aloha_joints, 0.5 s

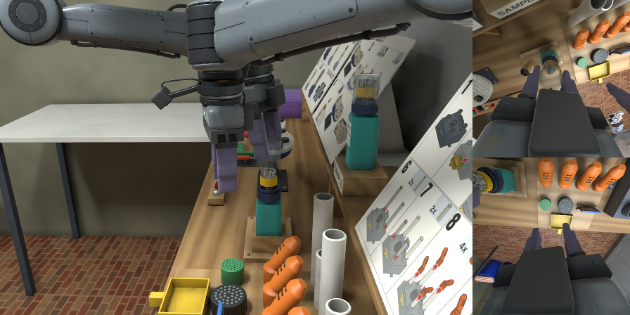R joints -11 31 -81 115 47 -80 81, 77 -73 221, 1 0 -100, -70 -71 0, 46. L joints -11 4 -44 98 -20 -79 -25, 233 -60 223, 0 -20 -98, -100 -1 0, 44. Torso joints 787. Base. Camera -409 -442 477, 77 54 -34, 57 -82 -3
[-0.184, 0.076, -0.773, 1.714, -0.353, -1.380, -0.443, 0.47, -0.198, 0.538, -1.418, 2.008, 0.818, -1.400, 1.406, 0.48, 0.787, 0.000, 0.000, 0.000]

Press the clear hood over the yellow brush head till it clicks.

[-0.134, 0.089, -0.819, 1.575, -0.316, -1.259, -0.435, 0.34, -0.198, 0.538, -1.418, 2.008, 0.818, -1.400, 1.407, 0.48, 0.787, 0.000, 0.000, 0.000]
